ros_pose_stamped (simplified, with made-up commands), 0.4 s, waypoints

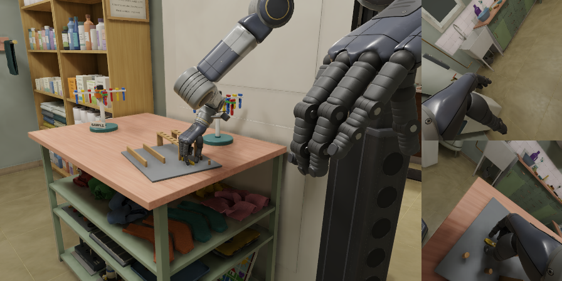R 264 -416 823, 0 0 -100, 93 37 0, 10, tips 15 29 125, 16 64 126, 7 44 74, -10 40 66, -22 39 59. L 284 405 1129, 0 0 -100, -100 0 0, 96, tips 15 12 123, 21 -106 124, 4 -106 125, -13 -107 122, -28 -104 102. Base. Camera 486 626 1215, -26 -92 -28, -96 27 0
right_pose: {position: {x: 0.2644, y: -0.4163, z: 0.8232}, orientation: {x: 0.563, y: 0.827, z: 0.001, w: 0.000}}
right_gripper: {position: 0.0105}
right_thumb: {thumb_x: 0.0149, thumb_y: 0.0285, thumb_z: 0.1246}
right_index: {index_x: 0.0156, index_y: 0.0645, index_z: 0.1259}
right_middle: {middle_x: 0.0066, middle_y: 0.0435, middle_z: 0.0738}
right_ring: {ring_x: -0.0101, ring_y: 0.0400, ring_z: 0.0658}
right_little: {little_x: -0.0215, little_y: 0.0390, little_z: 0.0593}
left_pose: {position: {x: 0.2841, y: 0.4054, z: 1.1294}, orientation: {x: 0.707, y: -0.707, z: 0.000, w: 0.002}}
left_gripper: {position: 0.0960}
left_thumb: {thumb_x: 0.0150, thumb_y: 0.0120, thumb_z: 0.1231}
left_index: {index_x: 0.0211, index_y: -0.1056, index_z: 0.1242}
left_middle: {middle_x: 0.0040, middle_y: -0.1062, middle_z: 0.1253}
left_ring: {ring_x: -0.0126, ring_y: -0.1069, ring_z: 0.1215}
left_little: {little_x: -0.0282, little_y: -0.1043, little_z: 0.1022}
base: {forward: 0.0000, left: 0.0000, turn_left: 0.000}

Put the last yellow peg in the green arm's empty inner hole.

right_pose: {position: {x: 0.2639, y: -0.4167, z: 0.8226}, orientation: {x: 0.563, y: 0.826, z: 0.000, w: 0.000}}
right_gripper: {position: 0.0020}
right_thumb: {thumb_x: 0.0149, thumb_y: 0.0345, thumb_z: 0.1247}
right_index: {index_x: 0.0156, index_y: 0.0585, index_z: 0.1260}
right_middle: {middle_x: 0.0066, middle_y: 0.0436, middle_z: 0.0739}
right_ring: {ring_x: -0.0102, ring_y: 0.0400, ring_z: 0.0658}
right_little: {little_x: -0.0211, little_y: 0.0390, little_z: 0.0601}
left_pose: {position: {x: 0.2843, y: 0.4056, z: 1.1292}, orientation: {x: 0.707, y: -0.707, z: 0.000, w: 0.001}}
base: {forward: 0.0001, left: -0.0001, turn_left: 0.000}
